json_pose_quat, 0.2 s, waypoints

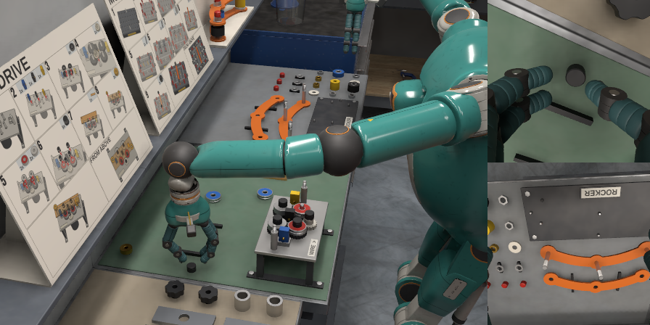R 321 -295 253, 0 0 -100, -1 100 0, 126, tips 0 -75 146, 12 74 147, -12 74 147. L 566 492 42, -6 -3 -100, 93 35 -6, 27, tips 0 23 145, 12 -21 147, -12 -22 146. Base. Camera 216 1522 919, 20 -83 -52, -97 -23 0
{"right": {"position": [0.321, -0.295, 0.253], "rotation": [0.002, -0.004, 1.000, -0.001], "gripper": 0.126, "thumb": [0.000, -0.075, 0.146], "index": [0.012, 0.074, 0.147], "middle": [-0.012, 0.074, 0.147]}, "left": {"position": [0.566, 0.492, 0.042], "rotation": [0.014, -0.569, -0.822, 0.028], "gripper": 0.027, "thumb": [0.000, 0.023, 0.145], "index": [0.012, -0.021, 0.147], "middle": [-0.012, -0.022, 0.146]}, "base": [0.000, 0.000, 0.000]}

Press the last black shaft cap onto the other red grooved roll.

{"right": {"position": [0.321, -0.296, 0.253], "rotation": [0.002, -0.004, 1.000, 0.000]}, "left": {"position": [0.571, 0.492, 0.040], "rotation": [0.011, -0.566, -0.824, 0.026], "gripper": 0.028, "middle": [-0.012, -0.023, 0.147]}}
